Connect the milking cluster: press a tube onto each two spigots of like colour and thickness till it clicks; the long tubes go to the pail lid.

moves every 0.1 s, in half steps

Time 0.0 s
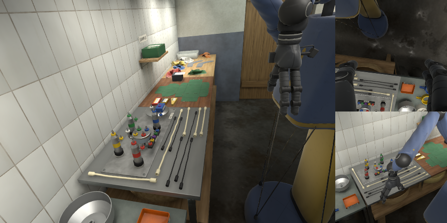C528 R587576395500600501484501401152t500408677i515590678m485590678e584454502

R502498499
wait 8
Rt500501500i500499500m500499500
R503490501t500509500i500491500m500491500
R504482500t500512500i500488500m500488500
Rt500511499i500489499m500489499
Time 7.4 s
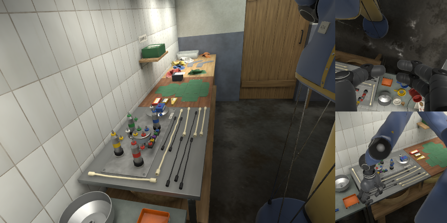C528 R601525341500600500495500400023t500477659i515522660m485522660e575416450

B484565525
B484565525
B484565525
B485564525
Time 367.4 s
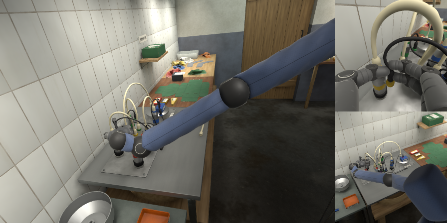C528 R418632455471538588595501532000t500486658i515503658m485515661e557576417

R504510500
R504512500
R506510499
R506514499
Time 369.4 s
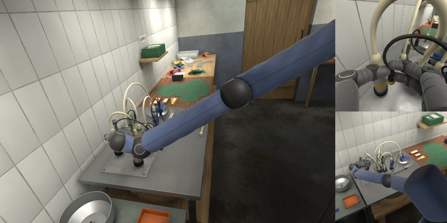C528 R417635455471540587595501532000t500487658i515503658m485516661e557576413

hold
R503488498
R502486499
R502486499
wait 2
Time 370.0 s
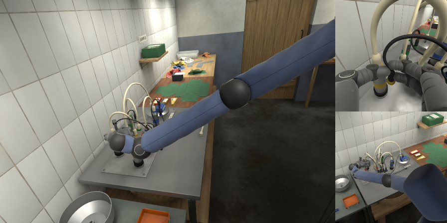C528 R417635455471539587595501531000t500487658i515503658m485516661e557576414

R508494498500500500500
hold
hold
hold
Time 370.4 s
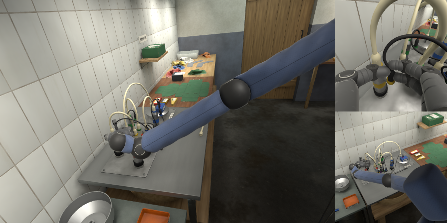C528 R417635455471540587595501531000t500487658i515503658m485515661e557576414

R503492498t500518488i500487492m500480489
R503488498t500509494i500497497m500489493
R502486499501500502500t500495500i500512501m500501497
Rt500489502i500519502m500507499
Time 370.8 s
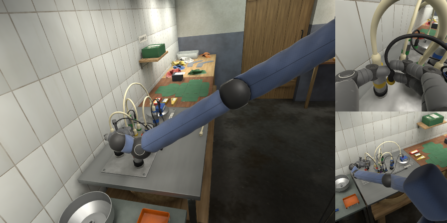C528 R417635455471540587595501531003t500486658i515507659m485516661e557576414

Rt500488502i500518501m500507499
Rt500492501m500506500
Rt500498499i500504500m500502500
hold
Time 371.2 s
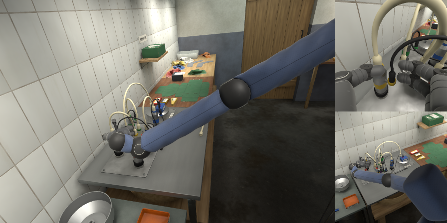C528 R417634455471539587595501531025t500476658i515524660m485523660e557575414

Ri500499500m500499500
R506492499
R508490498
R508490493
R508488491
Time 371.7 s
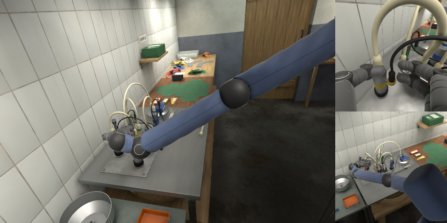C528 R417634454471539587595501531025t500476658i515523660m485523660e557576414

R510484485
R512480481
R515476473
R514474469
